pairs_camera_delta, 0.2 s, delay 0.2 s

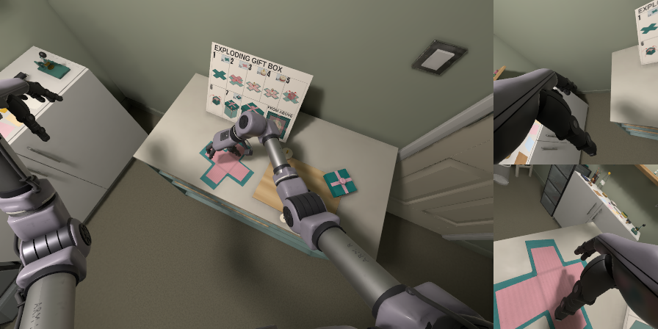R -91 -40 806, -1 39 92, -100 1 -2, 96, tips 15 -12 123, 26 106 124, 5 103 126, -11 40 65, -27 38 59. L -493 -120 488, 0 38 93, 17 91 -37, 96, tips 15 12 123, 26 -105 124, 5 -106 125, -16 -106 122, -40 -102 103. Base. Head -10 68. Camera 804, 0 -38 -93

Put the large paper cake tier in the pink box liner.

R: position x=+9 y=-9 z=-19 grip=-9 thumb thumb_x=+0 thumb_y=+8 thumb_z=+1 index index_x=-1 index_y=-11 index_z=+1 middle middle_x=+0 middle_y=-9 middle_z=+0 ring ring_x=+0 ring_y=+0 ring_z=+0 little little_x=+0 little_y=+0 little_z=+0 | base forward=+0 left=+0 turn_left=+0.0
